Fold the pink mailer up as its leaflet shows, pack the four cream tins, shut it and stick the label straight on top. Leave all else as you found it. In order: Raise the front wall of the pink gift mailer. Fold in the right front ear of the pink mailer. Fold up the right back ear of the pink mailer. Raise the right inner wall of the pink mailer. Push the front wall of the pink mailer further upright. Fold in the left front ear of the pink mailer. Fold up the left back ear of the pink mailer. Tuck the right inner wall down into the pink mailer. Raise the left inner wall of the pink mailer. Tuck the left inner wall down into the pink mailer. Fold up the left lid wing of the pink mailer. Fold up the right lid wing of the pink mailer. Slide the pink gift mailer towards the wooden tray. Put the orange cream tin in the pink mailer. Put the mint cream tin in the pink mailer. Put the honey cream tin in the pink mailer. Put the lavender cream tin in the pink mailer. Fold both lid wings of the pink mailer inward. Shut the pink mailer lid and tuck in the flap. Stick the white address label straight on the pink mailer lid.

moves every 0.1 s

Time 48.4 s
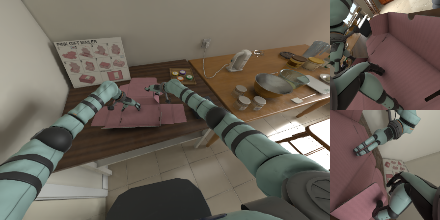C551 R480630395477585547406469511027t515513590i513568591m505537563e553585315 L450638364479597507405481476080t513511603i518411604m504411605e417583289 E489543

R475521500508499490500t498498500 Lm503497501
R481523500508501493500t498497500
R487519500506502497500
R494513500504502499500t499498500
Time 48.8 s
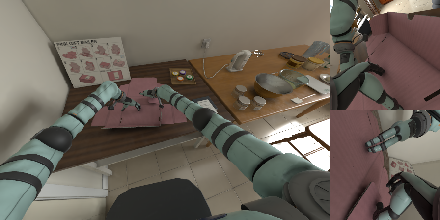C551 R473639395485582556403476509029t513511590i513568591m505537563e540585313 L450638364479597507405481476080t513511603i518411604m504410605e417583289 E489543

R503497501499500499500 Lm502497502
R512481501493499499500
R521477501490500497500
R528479499488501495500e533486513
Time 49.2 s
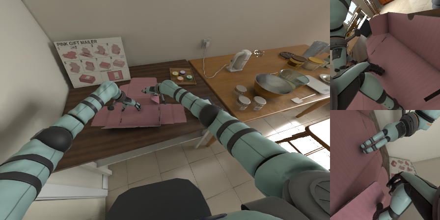C551 R479632395488587548402481511030t512510591i513568591m505537563e546583315 L450638364479597507405481476080t513511603i518411604m504410605e417583289 E489543

R533475493486503494500
R537473486484503494500t501500500
R540480483485502499500
R540489482488500504500
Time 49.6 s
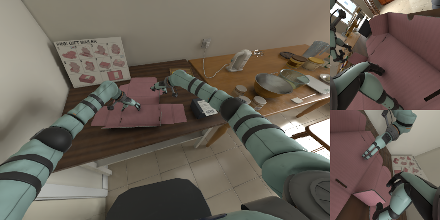C551 R496623388493595529402488518030t513510591i513568591m505537563e565577319 L450638364479597507405481476080t513511603i518411604m504410605e417583289 E489543

R539495481492499506500
R538498481494500506500
R538502479497503503500
R537505476500505501500
